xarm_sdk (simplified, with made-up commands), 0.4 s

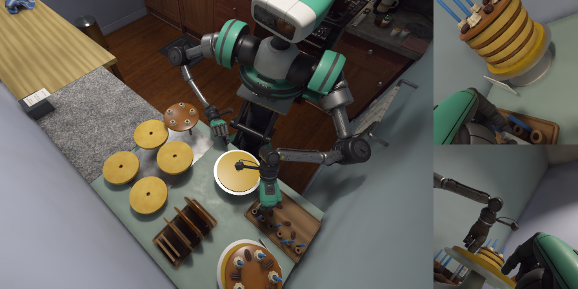R 345 -45 73, 63 69 -36, 25 26 93, 16, tips 15 25 125, 15 68 126, 6 43 74, -10 40 66, -22 39 60. L 541 210 105, 4 7 -100, -82 -56 -7, 0, tips 15 -37 124, 16 -57 125, 6 -43 72, -10 -40 64, -21 -39 58. Base. Camera 790 142 887, -44 -24 -87, -50 87 1
right.set_servo_cartesian([344.7, -45.4, 72.6, 111.0, -0.1, 137.3])
right.set_gripper_position(138)
right.move_thumb(14.8, 25.1, 124.6)
right.move_index(14.7, 68.1, 125.7)
right.move_middle(6.2, 43.3, 73.9)
right.move_ring(-10.0, 40.0, 65.8)
right.move_little(-21.7, 39.1, 59.8)
left.set_servo_cartesian([540.6, 210.1, 104.9, -176.0, 1.8, -55.6])
left.set_gripper_position(0)
left.move_thumb(15.4, -36.9, 124.0)
left.move_index(16.0, -57.2, 124.9)
left.move_middle(6.2, -43.5, 72.4)
left.move_ring(-9.6, -40.3, 63.9)
left.move_little(-21.1, -38.8, 58.0)
base.move(0.0, 0.0, 0.0)

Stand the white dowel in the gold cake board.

right.set_servo_cartesian([344.6, -45.4, 72.7, 111.0, -0.1, 137.3])
right.set_gripper_position(140)
right.move_thumb(14.7, 25.2, 124.6)
right.move_index(15.3, 67.7, 125.6)
right.move_middle(6.1, 43.2, 73.3)
right.move_ring(-10.1, 40.0, 66.0)
right.move_little(-21.5, 39.2, 59.8)
left.set_servo_cartesian([540.1, 209.2, 126.0, -176.0, 1.8, -55.6])
left.move_thumb(16.2, -48.6, 119.8)
left.move_index(18.0, -45.9, 120.7)
left.move_middle(6.2, -43.6, 67.8)
left.move_ring(-9.6, -40.2, 59.3)
left.move_little(-19.9, -39.8, 54.4)
base.move(0.1, 0.0, 0.0)
